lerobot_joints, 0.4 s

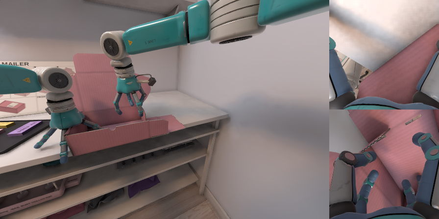R joints 88 19 -81 57 -102 81 133, 589 -69 897, 20 -13 -97, -22 96 -18, 69, tips 0 -25 123, 61 0 123, 0 58 123, -23 0 123. L joints 70 25 -68 58 -106 81 45, 562 140 802, 0 -1 -100, 100 0 0, 126, tips 0 95 107, 100 0 105, 0 -98 106, -95 0 109. Torso joints 430. Base. Head -21 23. Camera 162 -34 1058, 86 -33 -39, -36 -93 0
{"right_j1.pos": 88.3, "right_j2.pos": 18.5, "right_j3.pos": -81.0, "right_j4.pos": 56.7, "right_j5.pos": -102.0, "right_j6.pos": 81.2, "right_j7.pos": 133.3, "right_grip.pos": 55, "right_thumb_x.pos": 0.0, "right_thumb_y.pos": -25.0, "right_thumb_z.pos": 122.7, "right_index_x.pos": 60.8, "right_index_y.pos": 0.0, "right_index_z.pos": 123.0, "right_middle_x.pos": 0.0, "right_middle_y.pos": 57.6, "right_middle_z.pos": 123.5, "right_ring_x.pos": -23.0, "right_ring_y.pos": 0.0, "right_ring_z.pos": 122.6, "left_j1.pos": 70.2, "left_j2.pos": 25.1, "left_j3.pos": -67.8, "left_j4.pos": 58.1, "left_j5.pos": -105.8, "left_j6.pos": 81.4, "left_j7.pos": 45.2, "left_grip.pos": 100, "left_thumb_x.pos": 0.0, "left_thumb_y.pos": 95.1, "left_thumb_z.pos": 106.9, "left_index_x.pos": 99.6, "left_index_y.pos": 0.0, "left_index_z.pos": 105.2, "left_middle_x.pos": 0.0, "left_middle_y.pos": -98.3, "left_middle_z.pos": 106.5, "left_ring_x.pos": -95.1, "left_ring_y.pos": 0.0, "left_ring_z.pos": 108.6, "t1.pos": 429.8, "forward.pos": 0.0, "left.pos": 0.0, "turn_left.pos": 0.0, "pan.pos": -21.3, "tilt.pos": 23.2}

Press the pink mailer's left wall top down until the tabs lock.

{"right_j1.pos": 88.3, "right_j2.pos": 18.4, "right_j3.pos": -81.0, "right_j4.pos": 56.6, "right_j5.pos": -101.9, "right_j6.pos": 81.3, "right_j7.pos": 133.2, "right_grip.pos": 54, "right_thumb_x.pos": 0.0, "right_thumb_y.pos": -23.7, "right_thumb_z.pos": 123.1, "right_index_x.pos": 61.1, "right_index_y.pos": 0.0, "right_index_z.pos": 123.0, "right_middle_x.pos": 0.0, "right_middle_y.pos": 57.6, "right_middle_z.pos": 123.8, "right_ring_x.pos": -23.0, "right_ring_y.pos": 0.0, "right_ring_z.pos": 123.6, "left_j1.pos": 70.3, "left_j2.pos": 25.1, "left_j3.pos": -67.8, "left_j4.pos": 58.1, "left_j5.pos": -105.8, "left_j6.pos": 81.3, "left_j7.pos": 45.3, "left_grip.pos": 100, "left_thumb_x.pos": 0.0, "left_thumb_y.pos": 98.5, "left_thumb_z.pos": 105.5, "left_index_x.pos": 100.3, "left_index_y.pos": 0.0, "left_index_z.pos": 104.5, "left_middle_x.pos": 0.0, "left_middle_y.pos": -98.2, "left_middle_z.pos": 106.5, "left_ring_x.pos": -98.7, "left_ring_y.pos": 0.0, "left_ring_z.pos": 105.2, "t1.pos": 429.5, "forward.pos": 0.0, "left.pos": 0.0, "turn_left.pos": 0.0, "pan.pos": -21.3, "tilt.pos": 23.1}
